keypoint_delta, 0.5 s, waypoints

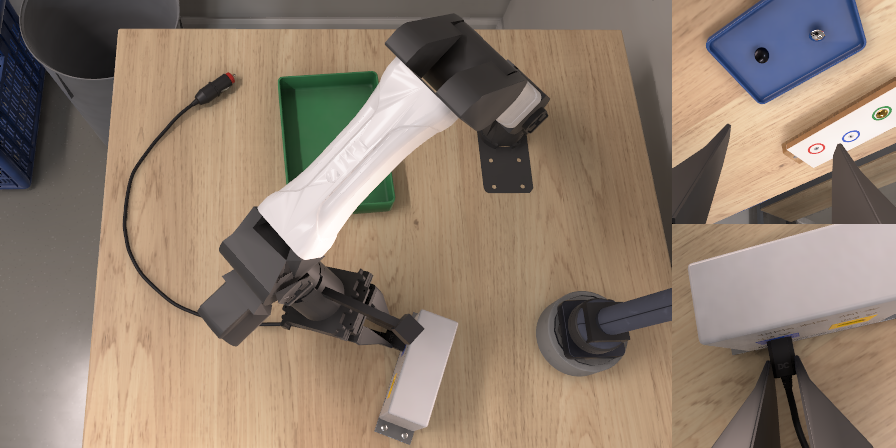R 102 792 147, 51 84 -20, -38 0 -93, 17. L 17 739 -154, -33 94 3, -66 -21 -72, 75. Camera 848, 5 94 34, 100 -5 0

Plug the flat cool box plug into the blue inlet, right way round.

R506499498493502491501501510 L500500500
